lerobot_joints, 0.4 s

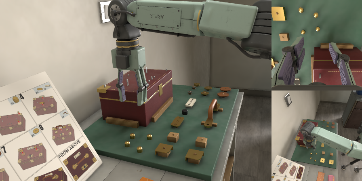R joints -75 113 85 87 68 95 74, 701 260 954, 1 0 -100, 100 4 1, 54. Torso joints 591. Camera 333 851 1223, 48 -81 -34, -87 -48 -8
{"j1.pos": -75.4, "j2.pos": 112.7, "j3.pos": 85.2, "j4.pos": 86.8, "j5.pos": 67.8, "j6.pos": 95.1, "j7.pos": 74.0, "grip.pos": 45, "t1.pos": 591.3}

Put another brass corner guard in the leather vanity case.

{"j1.pos": -89.9, "j2.pos": 107.8, "j3.pos": 82.9, "j4.pos": 100.3, "j5.pos": 71.1, "j6.pos": 93.4, "j7.pos": 75.4, "grip.pos": 45, "t1.pos": 590.7}
